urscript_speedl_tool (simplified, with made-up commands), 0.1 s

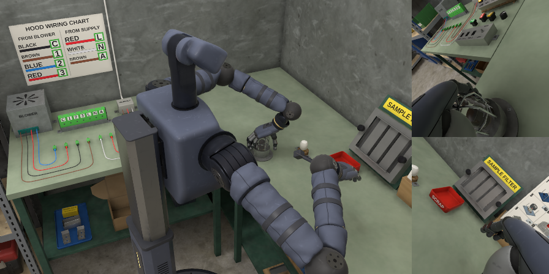R 404 888 966, 14 98 13, 73 -19 66, 96, tips 15 -12 123, 21 106 124, 4 106 125, -13 107 122, -28 104 102. L 213 1005 1356, 0 100 0, 98 0 -22, 86, tips 15 4 124, 21 -97 125, 4 -97 125, -12 -98 122, -27 -94 107. Base. Camera 1911, -2 57 82, 100 3 0

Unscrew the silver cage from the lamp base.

right: speedl(in_tool([0.000, 0.000, 0.000, 0.00, 0.00, 0.00]), a=5)
right: rq_move(0)
right: set_thumb([0.000, 0.000, 0.000])
right: set_index([0.000, 0.000, 0.000])
right: set_middle([0.000, 0.000, 0.000])
right: set_ring([0.000, 0.000, 0.000])
right: set_little([0.000, 0.000, 0.000])
left: speedl(in_tool([0.000, 0.000, 0.000, 0.00, 0.00, 0.00]), a=5)
left: rq_move(27)
left: set_thumb([0.000, 0.000, 0.000])
left: set_index([0.000, 0.000, 0.000])
left: set_middle([0.000, 0.000, 0.000])
left: set_ring([0.000, 0.000, 0.000])
left: set_little([0.000, 0.000, 0.000])
set_base([0.000, 0.000, 0.00])
